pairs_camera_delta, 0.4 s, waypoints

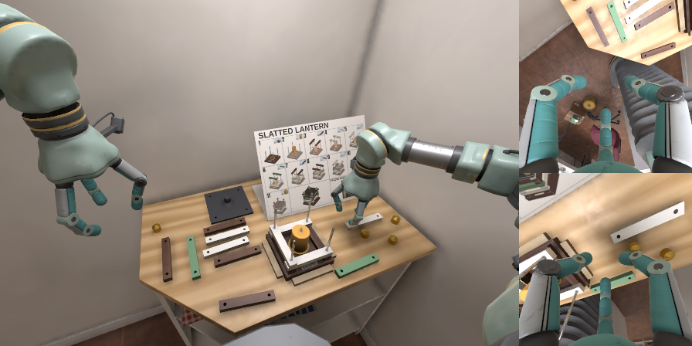R 270 117 677, -2 79 61, 81 37 -46, 45, tips 0 -30 147, 26 15 147, -26 15 147. L -256 62 389, 0 79 61, 93 -22 29, 63, tips 0 40 147, 35 -20 147, -34 -20 147. Base. Camera 603, 0 -79 -61

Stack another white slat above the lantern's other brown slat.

R: position x=+74 y=+10 z=+47 rotation rx=+0.2 ry=+26.4 rz=+18.7 grip=+1 thumb thumb_x=+0 thumb_y=+0 thumb_z=+0 index index_x=+0 index_y=+0 index_z=+0 middle middle_x=+0 middle_y=+0 middle_z=+0 | L: position x=+0 y=+0 z=+0 grip=+1 thumb thumb_x=+0 thumb_y=+1 thumb_z=+0 index index_x=+0 index_y=+0 index_z=+0 middle middle_x=+0 middle_y=+0 middle_z=+0 | base forward=+0 left=+0 turn_left=+0.0
